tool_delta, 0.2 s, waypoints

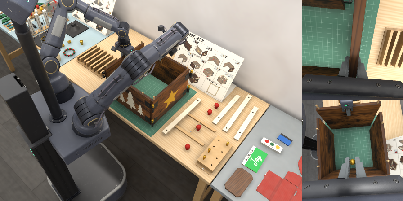R 62 948 1097, -32 91 28, 66 0 76, 13. L -148 1126 1267, 0 100 -1, -76 0 65, 15. Base. Camera 1313, 1 77 64, 100 -1 0

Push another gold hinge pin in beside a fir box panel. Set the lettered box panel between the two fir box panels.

R500499499500500500487 L500500499500500500485 B500500500
